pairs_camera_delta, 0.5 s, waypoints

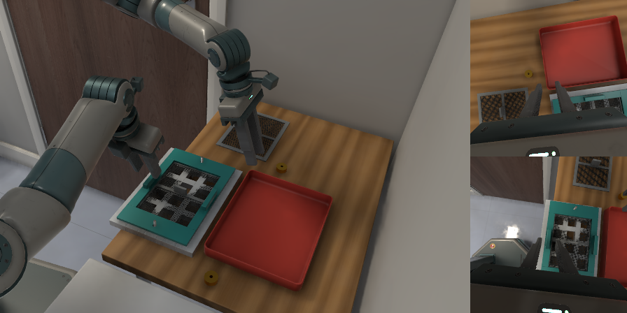R -196 26 982, 8 49 87, 91 31 -26, 36. L 46 -5 1028, 23 81 55, -40 59 -70, 35. Base. Camera 1515, 6 -75 -66

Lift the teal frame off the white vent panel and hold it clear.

R: position x=+3 y=+17 z=+32 rotation rx=+0.0 ry=+0.0 rz=-0.1 | L: position x=+0 y=+0 z=+0 | base forward=+0 left=+0 turn_left=+0.0
